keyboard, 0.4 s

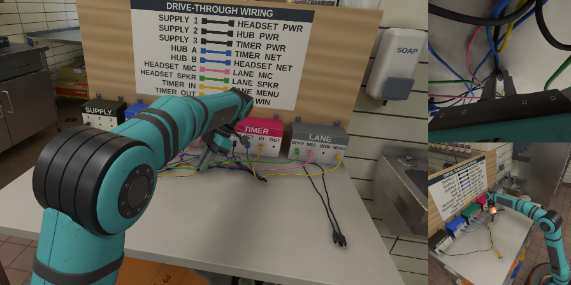R -8 470 748, -42 88 -20, 43 0 -90, 16. Base. Camera 490, 3 46 89, 100 -6 0

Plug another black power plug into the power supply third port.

> a43 r37 s4 k1 e8 j2 x16
